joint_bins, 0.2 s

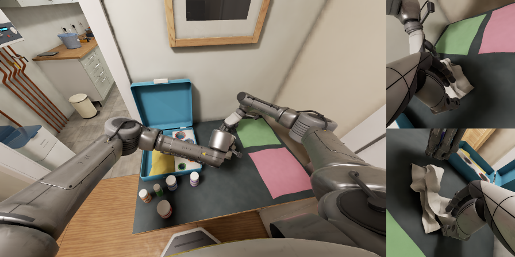R joints 51 52 -53 64 112 -79 -92, 645 -360 24, 0 2 -100, -22 97 2, 29, tips 15 28 134, 24 73 135, 7 73 135, -11 74 131. L joints 76 5 -95 95 31 -62 81, 487 -272 73, 1 -1 -100, -72 70 -1, 34, tips 14 -25 134, 25 -76 135, 7 -76 135, -11 -76 131. Torso joints 812. Base. Head -12 46. Camera 136 -20 662, 68 -14 -72, -20 -98 0

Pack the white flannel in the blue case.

128 128 128 128 128 128 128 72 128 128 128 128 128 128 128 128 128 128 128 128 129 128 128 128 129 130 127 84 128 128 128 128 128 128 128 128 128 128 129 128 128 128 128 128 128 128
